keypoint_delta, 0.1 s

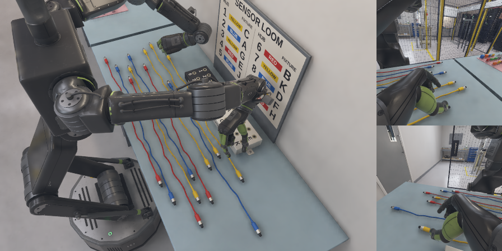R 156 802 505, 17 80 -57, -92 -8 -38, 29, tips 15 14 124, 15 71 125, 6 44 74, -10 40 67, -22 39 60. L -100 806 1075, -30 74 60, 93 9 34, 24, tips 15 -19 124, 15 -73 125, 6 -44 75, -10 -40 66, -22 -39 60. Base. Camera 896, 0 79 61, 100 0 0

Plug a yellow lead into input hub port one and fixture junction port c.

R506513494492500496511502504t500510500i500495500m500500500r500500500l500500500 L510514495492499496511501503t500491500i500504500m500501500r500500500l501500500 B500500500
